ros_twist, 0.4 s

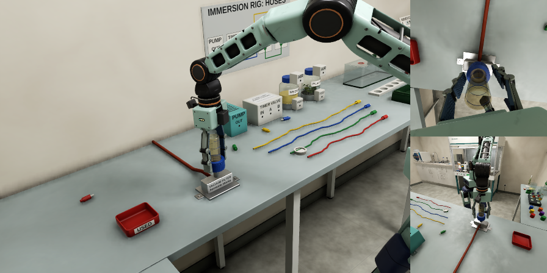R 593 -222 102, 0 0 -100, -48 -88 0, 74. Base. Camera 528 673 607, 9 -90 -43, -99 -5 -10

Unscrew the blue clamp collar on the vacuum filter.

twist: {linear: {x: 0.000, y: 0.003, z: -0.006}, angular: {x: 0.00, y: 0.00, z: 0.00}}
gripper: {position: 0.074}
cmd_vel: {linear: {x: 0.000, y: 0.000}, angular: {z: 0.000}}
